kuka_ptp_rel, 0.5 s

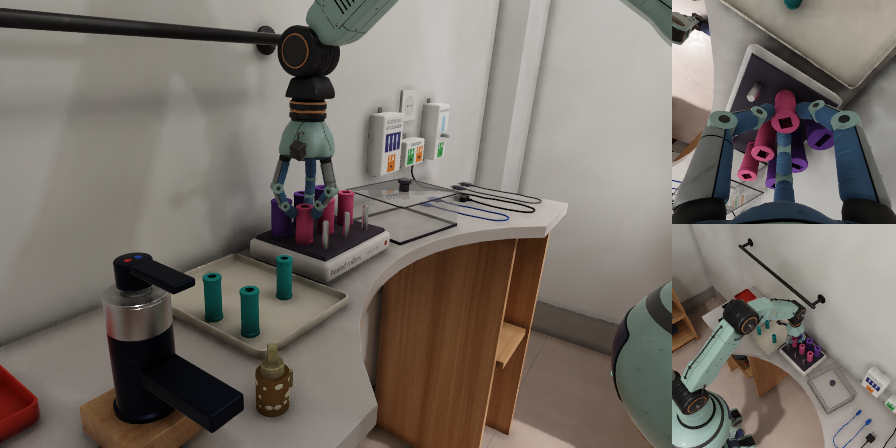R joints -11 40 84 -1 49 4, 548 115 106, -1 1 -100, 99 15 -1, 26, tips 0 -20 146, 20 12 146, -17 10 146. Torso joints 284. Base. Camera -18 639 350, 65 -69 -33, -72 -70 4

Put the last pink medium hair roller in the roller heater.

PTP_REL {A1 -0.25, A2 -1.98, A3 -0.49, A4 0.01, A5 2.48, A6 0.19}
GRIP(44.9)
SET_thumb({thumb_x 0.0, thumb_y -21.4, thumb_z 5.5})
SET_index({index_x 24.3, index_y 14.3, index_z 8.4})
SET_middle({middle_x -25.2, middle_y 14.7, middle_z 9.4})
